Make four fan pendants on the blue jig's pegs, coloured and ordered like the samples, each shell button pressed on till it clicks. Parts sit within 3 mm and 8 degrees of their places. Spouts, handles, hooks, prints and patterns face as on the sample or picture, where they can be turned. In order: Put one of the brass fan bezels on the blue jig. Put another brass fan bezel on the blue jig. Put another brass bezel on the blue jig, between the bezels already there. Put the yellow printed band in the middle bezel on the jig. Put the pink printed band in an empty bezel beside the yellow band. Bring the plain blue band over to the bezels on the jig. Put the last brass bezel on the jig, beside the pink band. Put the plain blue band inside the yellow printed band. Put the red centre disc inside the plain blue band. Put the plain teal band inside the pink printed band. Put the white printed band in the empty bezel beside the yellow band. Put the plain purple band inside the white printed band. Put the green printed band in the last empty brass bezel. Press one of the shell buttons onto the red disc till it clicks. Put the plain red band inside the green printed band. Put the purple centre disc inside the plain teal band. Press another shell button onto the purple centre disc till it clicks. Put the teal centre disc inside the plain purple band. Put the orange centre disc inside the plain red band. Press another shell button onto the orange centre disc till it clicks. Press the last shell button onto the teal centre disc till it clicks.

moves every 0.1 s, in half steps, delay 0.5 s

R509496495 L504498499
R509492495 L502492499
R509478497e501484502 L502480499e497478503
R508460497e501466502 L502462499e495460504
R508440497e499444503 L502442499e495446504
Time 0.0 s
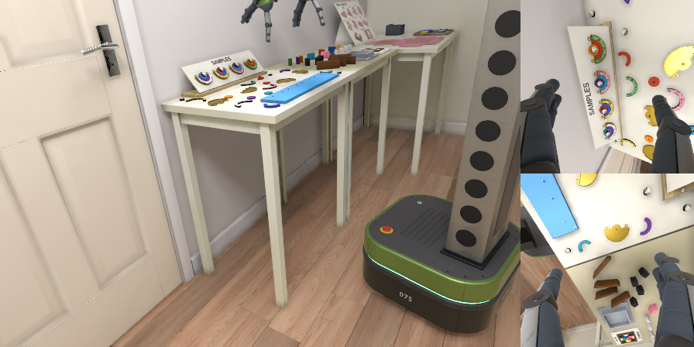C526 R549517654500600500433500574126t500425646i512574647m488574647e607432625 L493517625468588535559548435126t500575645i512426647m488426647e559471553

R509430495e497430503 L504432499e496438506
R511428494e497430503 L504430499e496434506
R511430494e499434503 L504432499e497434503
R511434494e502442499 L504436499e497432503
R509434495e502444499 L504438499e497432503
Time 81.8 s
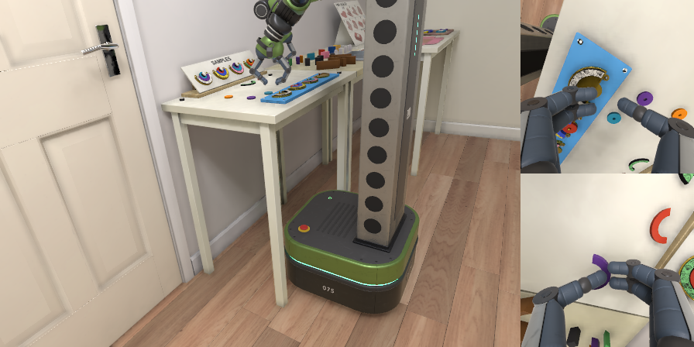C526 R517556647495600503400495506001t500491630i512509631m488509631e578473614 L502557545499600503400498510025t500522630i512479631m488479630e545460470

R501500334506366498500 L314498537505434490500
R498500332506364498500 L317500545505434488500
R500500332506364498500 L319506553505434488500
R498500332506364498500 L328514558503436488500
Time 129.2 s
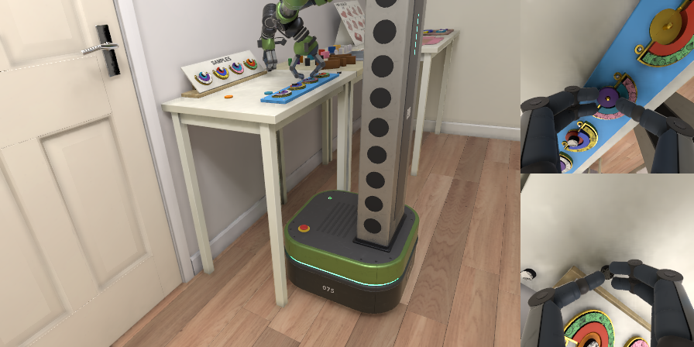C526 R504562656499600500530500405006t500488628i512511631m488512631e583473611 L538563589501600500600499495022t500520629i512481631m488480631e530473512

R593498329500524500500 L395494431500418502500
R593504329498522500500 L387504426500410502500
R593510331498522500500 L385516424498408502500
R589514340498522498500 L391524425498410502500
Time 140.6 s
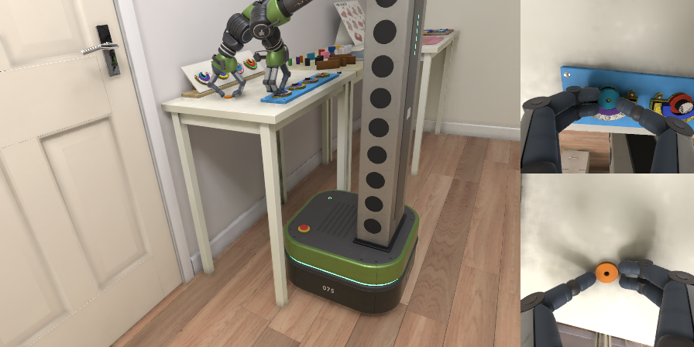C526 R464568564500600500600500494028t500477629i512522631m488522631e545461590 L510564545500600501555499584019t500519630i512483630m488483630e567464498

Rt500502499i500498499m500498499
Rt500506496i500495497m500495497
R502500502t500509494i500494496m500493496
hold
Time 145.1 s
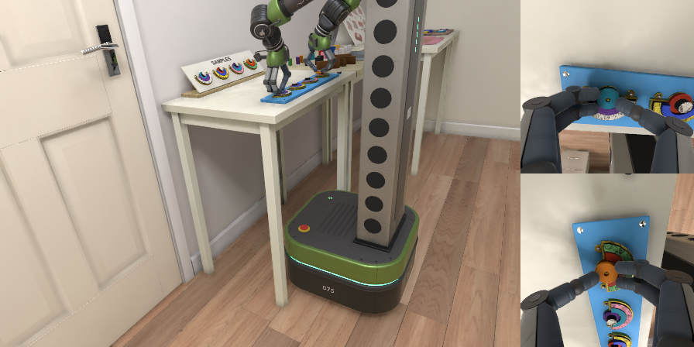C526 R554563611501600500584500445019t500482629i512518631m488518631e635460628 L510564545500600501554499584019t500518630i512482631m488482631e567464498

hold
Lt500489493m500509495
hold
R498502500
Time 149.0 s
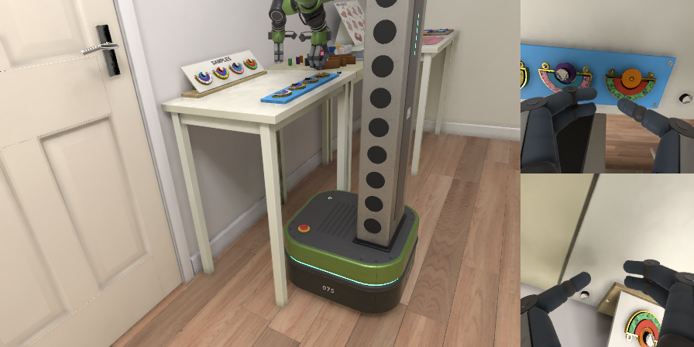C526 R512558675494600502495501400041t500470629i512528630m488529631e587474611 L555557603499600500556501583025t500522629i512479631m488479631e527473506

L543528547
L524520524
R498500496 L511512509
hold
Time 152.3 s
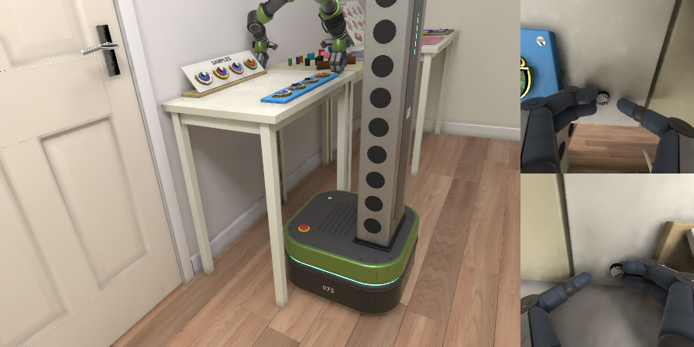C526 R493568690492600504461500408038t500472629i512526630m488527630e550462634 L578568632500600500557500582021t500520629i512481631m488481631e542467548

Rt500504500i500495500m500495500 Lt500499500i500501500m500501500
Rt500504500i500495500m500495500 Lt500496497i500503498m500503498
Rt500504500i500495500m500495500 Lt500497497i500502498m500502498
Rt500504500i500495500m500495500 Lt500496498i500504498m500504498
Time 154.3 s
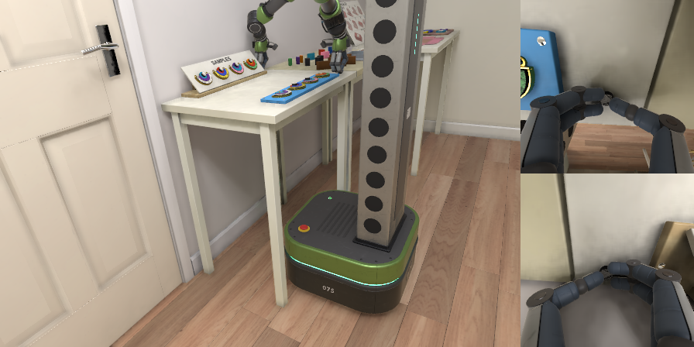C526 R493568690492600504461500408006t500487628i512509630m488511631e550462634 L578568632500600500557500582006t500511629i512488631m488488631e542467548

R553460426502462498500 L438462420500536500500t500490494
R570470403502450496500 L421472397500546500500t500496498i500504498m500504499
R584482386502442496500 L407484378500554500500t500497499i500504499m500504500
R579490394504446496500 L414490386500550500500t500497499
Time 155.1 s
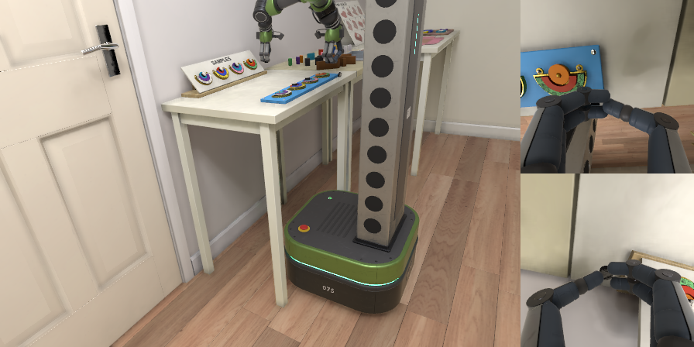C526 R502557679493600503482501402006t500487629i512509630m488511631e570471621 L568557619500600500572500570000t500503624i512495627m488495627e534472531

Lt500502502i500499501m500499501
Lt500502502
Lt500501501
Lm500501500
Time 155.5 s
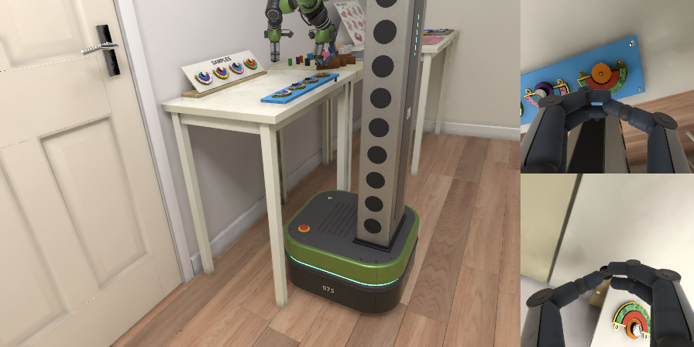C526 R510555667494600503502503400006t500487629i512509630m488511631e586474611 L559556607500600500583500555000t500503626i512496628m488496628e530474517

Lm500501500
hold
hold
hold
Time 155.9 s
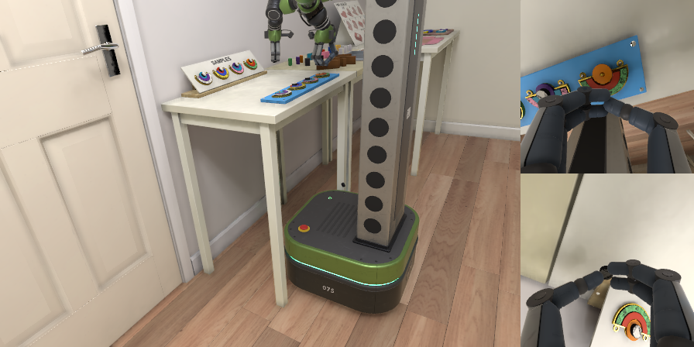C526 R510556668494600502503502400006t500487629i512509630m488511631e587474611 L559556607500600500584500555000t500505628i512495630m488495630e529474517

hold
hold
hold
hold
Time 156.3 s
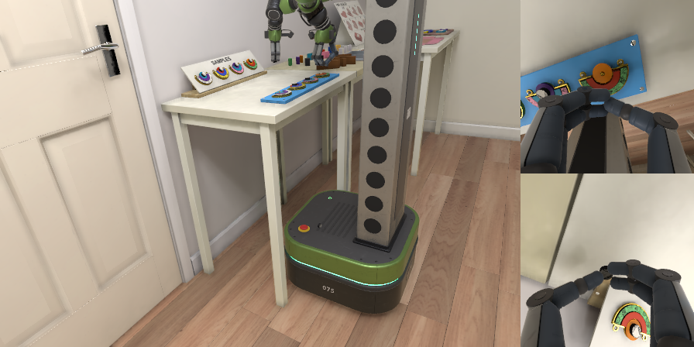C526 R510556668494600502503502400006t500487629i512509630m488510631e587474611 L559556607500600500584500555000t500505628i512495630m488495630e529474517

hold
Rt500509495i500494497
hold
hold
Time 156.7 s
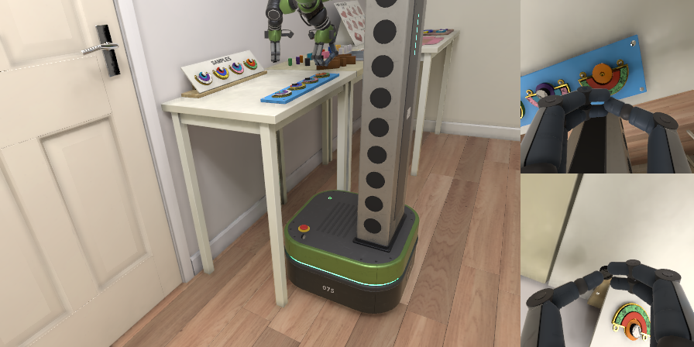C526 R510556668494600502503502400006t500487629i512509630m488511631e587474611 L559556607500600500584500555000t500505628i512495630m488495630e529474517

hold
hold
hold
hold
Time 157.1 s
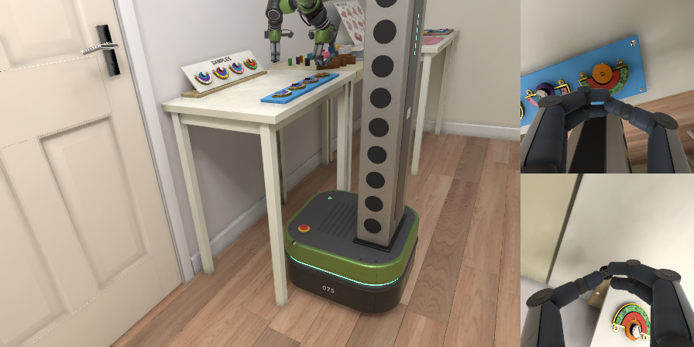C526 R510556668494600502502502400006t500487629i512509630m488511631e587474611 L559556607500600500584500555000t500505628i512495630m488495630e529474517

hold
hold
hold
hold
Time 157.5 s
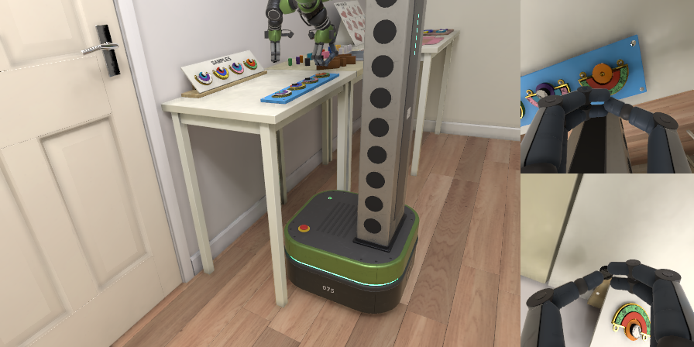C526 R510556668494600502503502400006t500487629i512509630m488511631e587474611 L559556607500600500584500555000t500505628i512495630m488495630e529474517

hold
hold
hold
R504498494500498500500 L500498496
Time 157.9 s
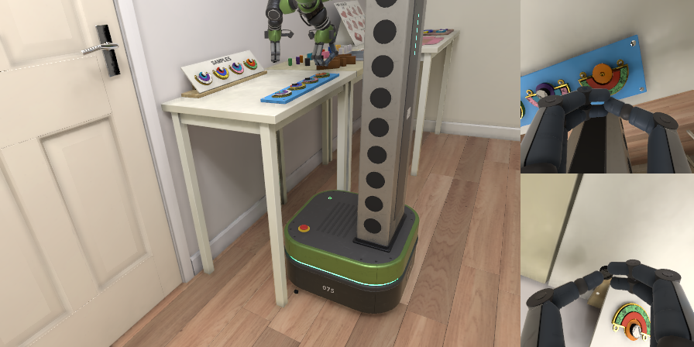C526 R510556668494600502503502400006t500487629i512509630m488511631e587474611 L559556607500600500584500555000t500505628i512495630m488495630e529474517

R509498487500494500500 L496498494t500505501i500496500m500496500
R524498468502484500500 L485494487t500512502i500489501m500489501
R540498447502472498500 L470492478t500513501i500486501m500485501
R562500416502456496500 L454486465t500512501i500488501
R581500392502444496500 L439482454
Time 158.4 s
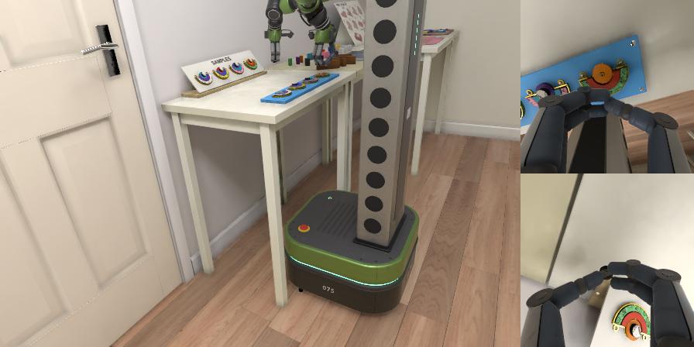C526 R510556668494600502503502400006t500487629i512509630m488511631e587474611 L559556607500600500584500555000t500505628i512495630m488495630e529474517

R595500371502434496500 L428480445t500504500i500497500
R605500363502428496500 L422478441
R608500356500424496500 L420478439
R610504356500422496500 L418478439
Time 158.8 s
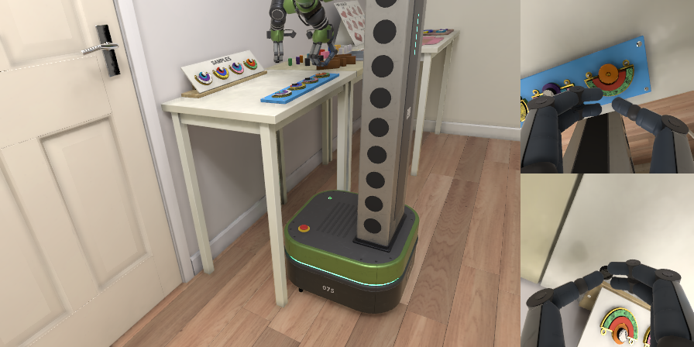C526 R514556663495600502512503401006t500487629i512509630m488511631e591474608 L556555605500600500584500555015t500516629i512484631m488484631e529474515

R607508362498426496500 L422478443
R599512371498430496500 L426480447
R587516388498438496500 L437482452
R574520405498448496500 L445486460
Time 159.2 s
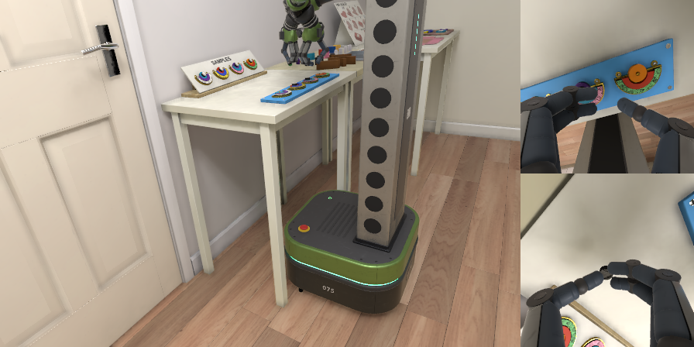C526 R528556643497600502545503411006t500487629i512509630m488511631e611471601 L545552597500600500584500555025t500522630i512479631m488480631e529473506

R553520432498462498500 L460490471
R533518456498476498500 L475494484
L487498491
R505506488
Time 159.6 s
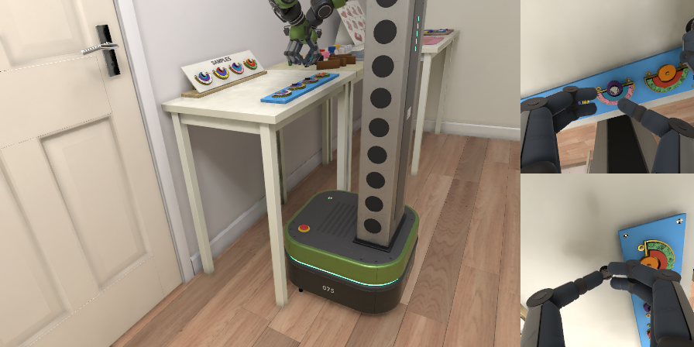C526 R544557622499600501576502435006t500487629i512509630m488511631e633463607 L533549588500600500584499555025t500522629i512479631m488480631e533472497

hold
hold
L500498498
hold
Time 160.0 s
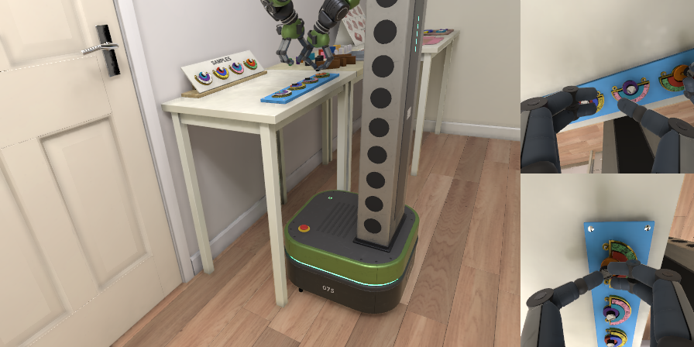C526 R553560612500600501588501452006t500487629i512509630m488511631e638459625 L527547584500600500584500555025t500522629i512479631m488480631e536471494

hold
hold
R500500500 L500500500
R498500500 L498500502
hold
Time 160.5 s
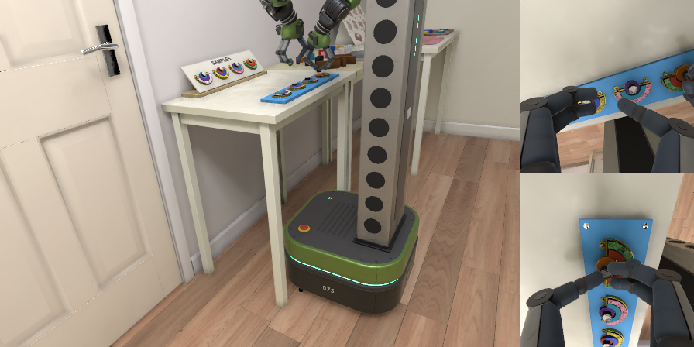C526 R553561611500600500588500453006t500487629i512509630m488511631e637458627 L526547584500600500584500555025t500522629i512479631m488480631e536471494

hold
R500500500
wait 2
R502504500500490500500
R502506500500482500500
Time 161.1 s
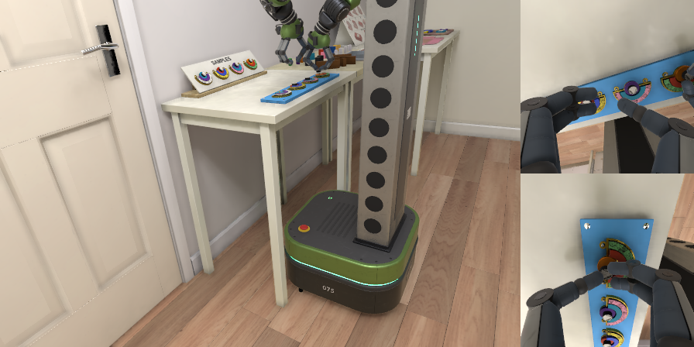C526 R553561611500600500588500453006t500487629i512509630m488511631e637459626 L526547584500600500584500555025t500522629i512479631m488480631e536471494

R502508500500478500500
R502508500500480500500
R502508500
hold
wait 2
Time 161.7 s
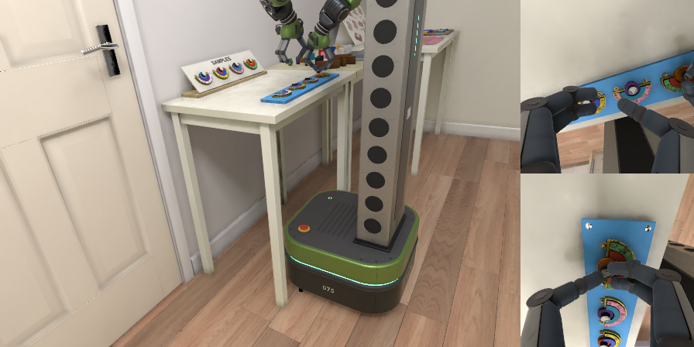C526 R553561611500600500591500458006t500487629i512509630m488511631e638458625 L526547584500600500584500555025t500522629i512479631m488480631e536471495

hold
R500506500500496500500
R500512500500494500500
R500518500
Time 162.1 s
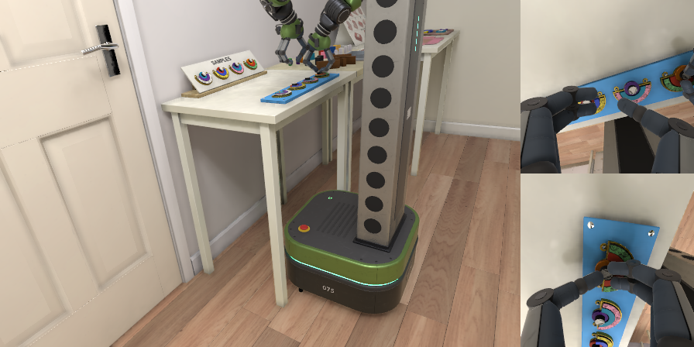C526 R553562611500600500594500465006t500487629i512509630m488511631e639458622 L526547584500600500584500555025t500522629i512479631m488480631e536471495

R500524498
R500526500
R500528500
R500528500
hold
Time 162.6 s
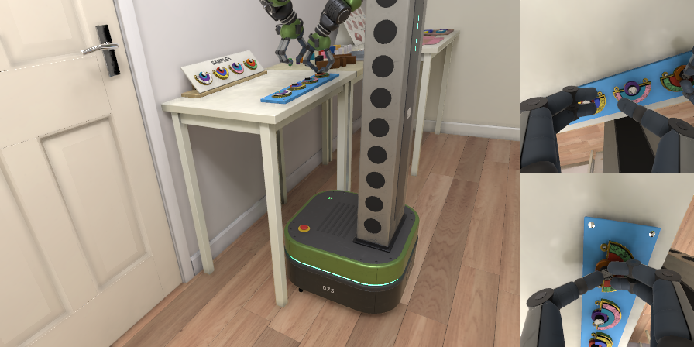C526 R553563611500600500594500466006t500487628i512509630m488511631e639458621 L526547584500600500584500555025t500522629i512479631m488480631e536471495

R502518498
R502508498
R502500500
R502496500
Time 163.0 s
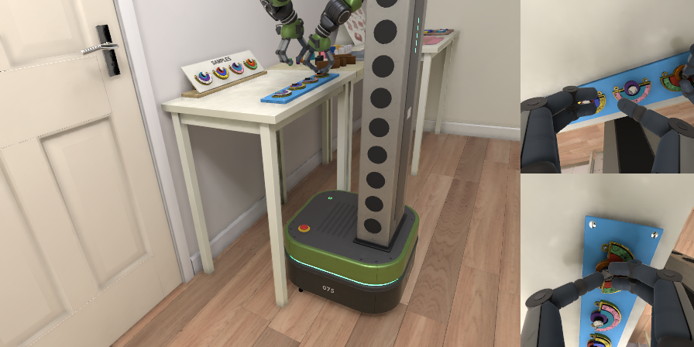C526 R553563611499600500595501467007t500488626i512510629m488512630e639458621 L526547584500600500584500555025t500522629i512479631m488480631e536471495

R500494498
R500494498
R500494498
hold
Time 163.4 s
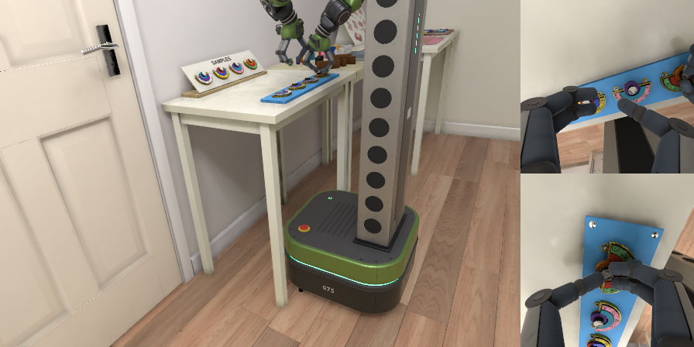C526 R553563611499600500595501467007t500487626i512510630m488512630e639458621 L526547584500600500584500555025t500522629i512479631m488480631e536471495

hold
hold
R500502500500514500500
R500506500500526500500
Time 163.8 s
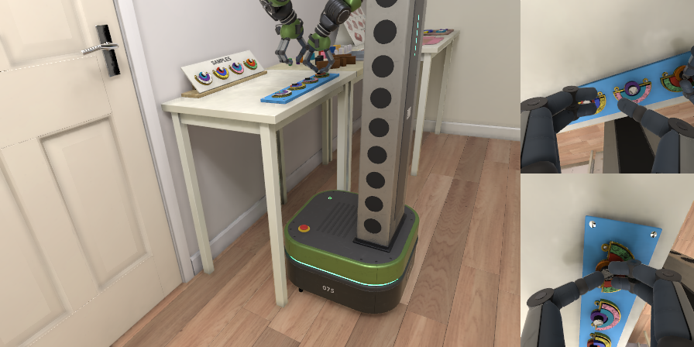C526 R553563611500600500595500467006t500488628i512510631m488512631e639458621 L526547584500600500584500555025t500522629i512479631m488480631e536471494

R500508500500526500500
Rt500506496i500494496m500493496
Rt500502499i500498499m500497499
Rt500499500i500501500m500501500
Rt500497500i500502500m500502500
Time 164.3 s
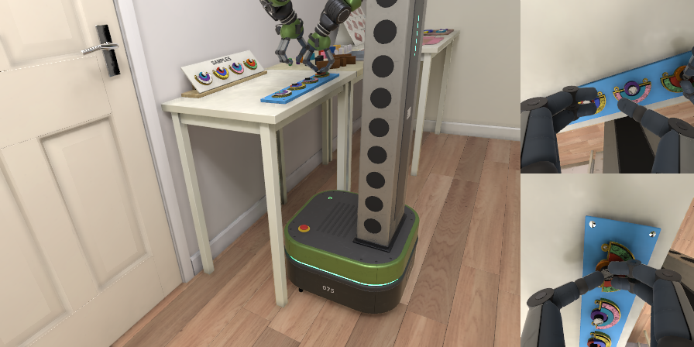C526 R553562611500600500594500466006t500487628i512510631m488511631e639458622 L526547584500600500584500555025t500522629i512479631m488480631e536471494

Rt500496501i500504500m500504500
Rt500494501i500505500m500505500
Rt500489502i500511500m500509500
Rm500507499
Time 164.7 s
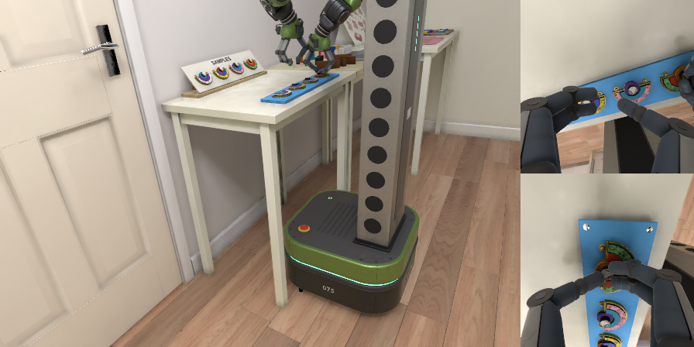C526 R553563611500600500590500456006t500488628i512510631m488512631e637459625 L526547584500600500584500555025t500522629i512479631m488480631e536471495

Rt500496501i500506500
hold
hold
hold
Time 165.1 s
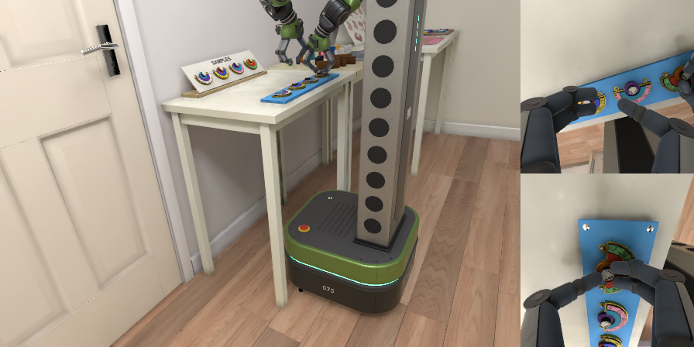C526 R553563611500600500590500456013t500484628i512513631m488515631e637459625 L526547584500600500584500555025t500522629i512479631m488480631e536471495

R500494500t500494500i500506499m500506500
R498486500
R494470502
R490452505
R484432507
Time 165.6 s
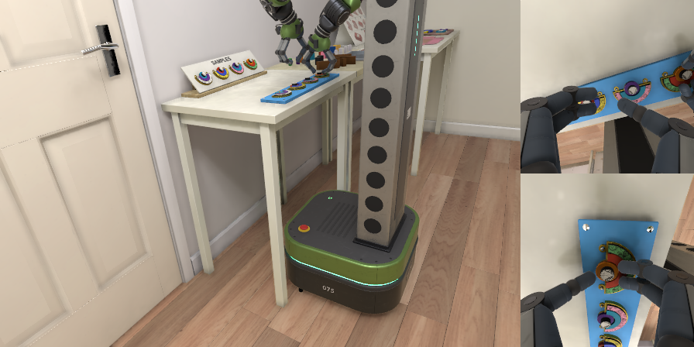C526 R553563611500600500590500456028t500477629i512522631m488522631e637459625 L526547584500600500584500555025t500522629i512479631m488480631e536471495

R483418511
R483418511
R485428509
R488448507
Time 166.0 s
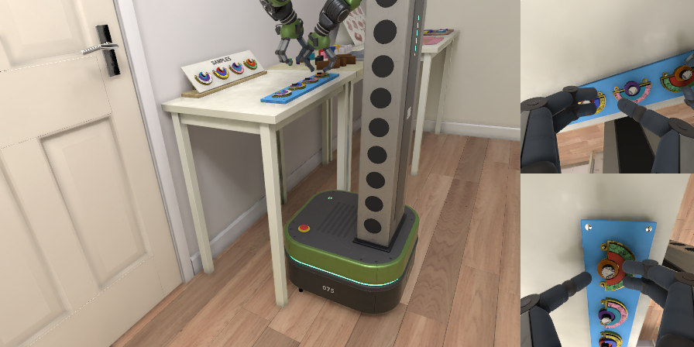C526 R553561611500600500590500456039t500471629i512527630m488527631e638459624 L526547584500600500584500555025t500522629i512479631m488480631e536471495

R492468505
R496484502
hold
hold
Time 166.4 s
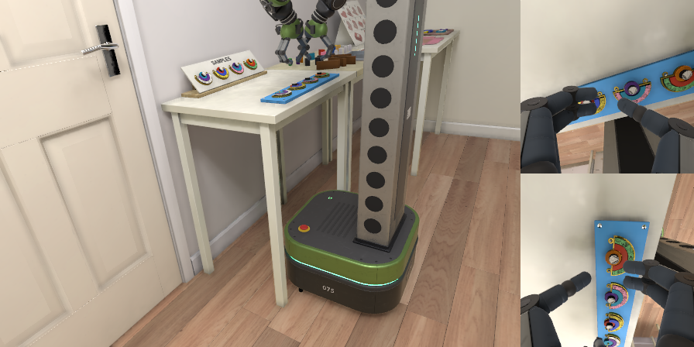C526 R550549613500600500590500456040t500471629i512528630m488528631e642456620 L526547584500600500584500555025t500522629i512479631m488480631e536471495

hold
hold
B496500500
B488500500
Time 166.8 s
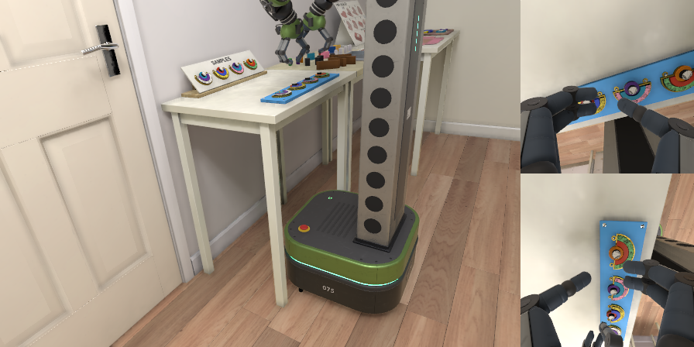C526 R549544614500600500590500456040t500471629i512528630m488528631e644456618 L526547584500600500584500555025t500522629i512479631m488480631e536471495

B478500500
B469500500
B461500500
B454500500
B447500499
B442500499
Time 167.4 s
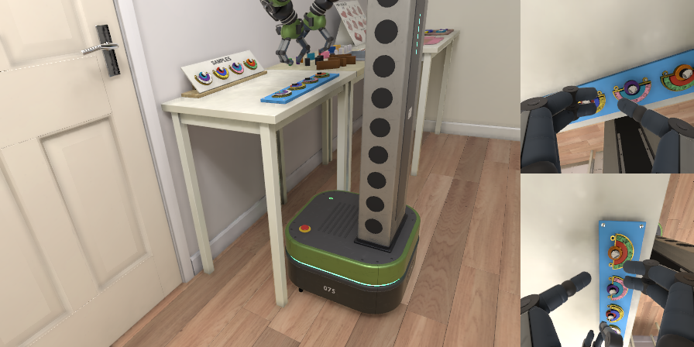C526 R550544613500600500590500456040t500471629i512528630m488528631e645456617 L527547583500600500584500555025t500522629i512479631m488480631e538471493

B437500500
B434500500
B431500500
B430500499
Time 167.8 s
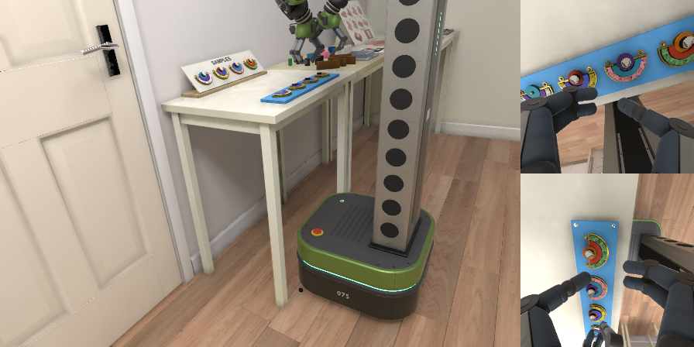C526 R564544604500600500590500456040t500471629i512528630m488528631e659455609 L541547574500600500584500555025t500522629i512479631m488480631e551471485

B430500500
B432500500
B434500500
B438500499
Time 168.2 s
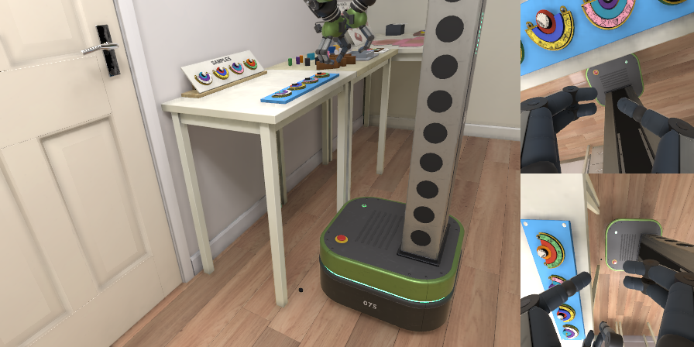C526 R586544590500600500590500456040t500471629i512528630m488528631e681456594 L562547561500600500584500555025t500522629i512479631m488480631e573471471

L498500500 B442500499
B448500500
B454500500
B462500500
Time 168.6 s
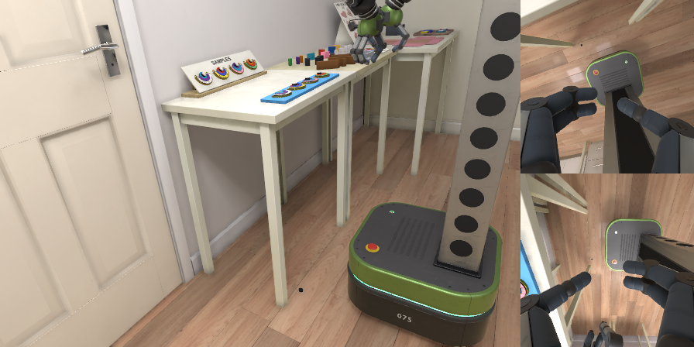C526 R611544574500600500590500455040t500471629i512528630m488528631e705456578 L588547544500600500584500555025t500522629i512479631m488480631e598471455

B470500500
B479500500
B488500500
hold
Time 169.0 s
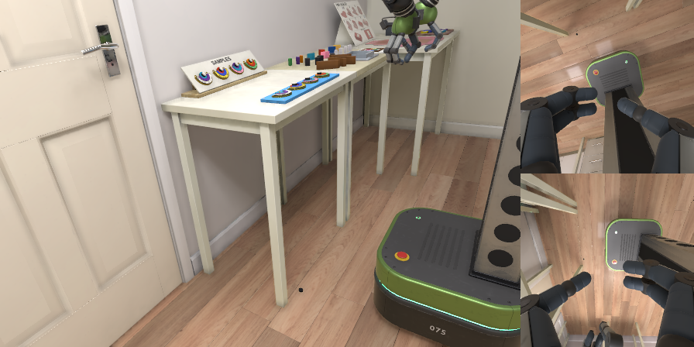C526 R632544561500600500589500455040t500471629i512528630m488528631e726456565 L609547531500600500584500554025t500522629i512479631m488480631e619471442

hold
hold
hold
hold
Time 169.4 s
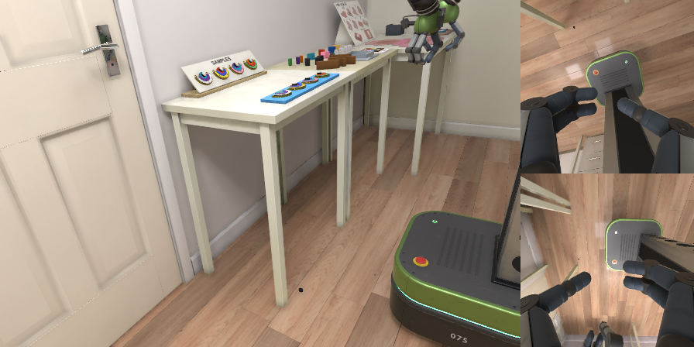C526 R644544553500600500589500455040t500471629i512528630m488528631e738456557 L620547523500600500584500554025t500522629i512479631m488480631e630471434

hold
E495501
E475502
E444505
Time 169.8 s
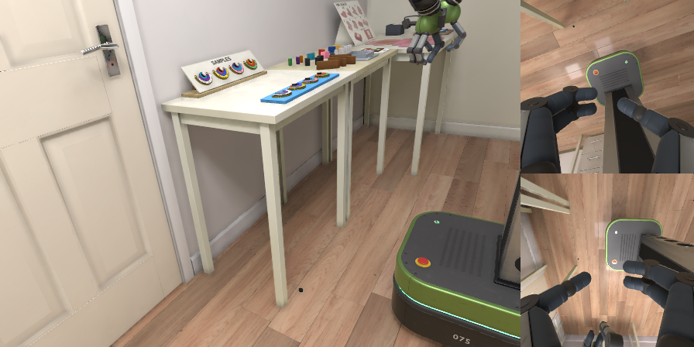C526 R644544553500600500589500455040t500471629i512528630m488528631e739456557 L620547523500600500584500554025t500522629i512479631m488480631e631471434

E410509
E383512
E370513
E373513
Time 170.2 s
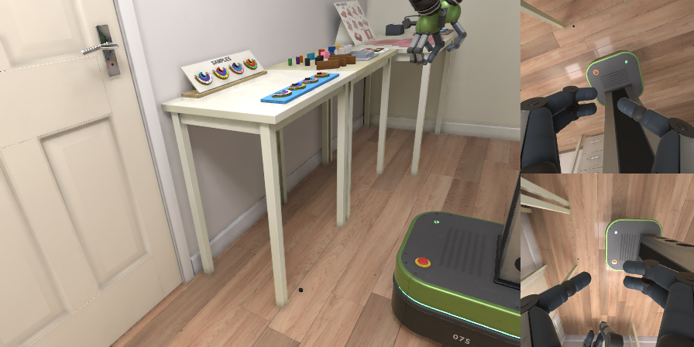C526 R644544553500600500589500455040t500471629i512528630m488528631e739456557 L621547523500600500584500554025t500522629i512479631m488480631e631471434

E393511
E427507
hold
hold
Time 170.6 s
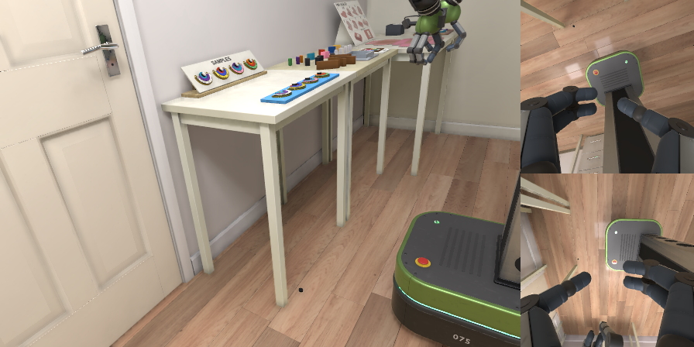C526 R644544553500600500589500455040t500471629i512528630m488528631e739456557 L620547523500600500584500554025t500522629i512479631m488480631e631471434

hold
hold
hold
hold
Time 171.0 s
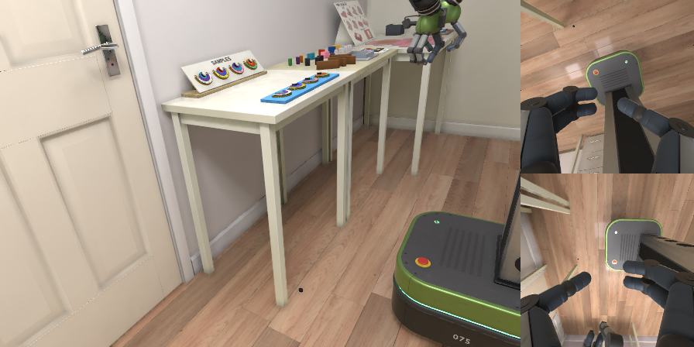C526 R644544553500600500589500455040t500471629i512528630m488528631e739456557 L621547523500600500584500554025t500522629i512479631m488480631e631471434

hold
R497498500 L498498499502504501500
R495496504 L495498496503510500500
R486488509500504500500 L486494492504526501500
R474478518500506500500 L474490488509548502500
R461466528500508500500 L458484483512576507500
R448456538500510500500 L445480476517598511500
